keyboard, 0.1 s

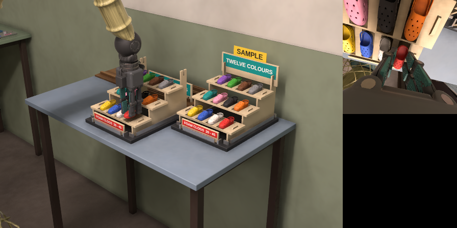R -147 699 1526, 0 100 0, 72 0 -70, 26. Base. Camera 793, -1 43 90, 100 2 0

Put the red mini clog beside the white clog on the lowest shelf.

> d2 f2 x2
